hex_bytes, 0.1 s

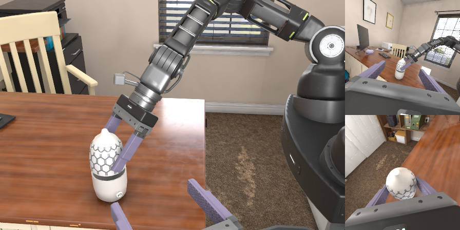R -152 490 650, -53 76 -39, -60 0 80, 83. L -21 353 363, -45 7 89, 89 3 45, 110. Camera 607, 0 50 87, 100 0 0

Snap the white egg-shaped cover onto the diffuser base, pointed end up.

7F08038128307F48034C4800800801800800800000
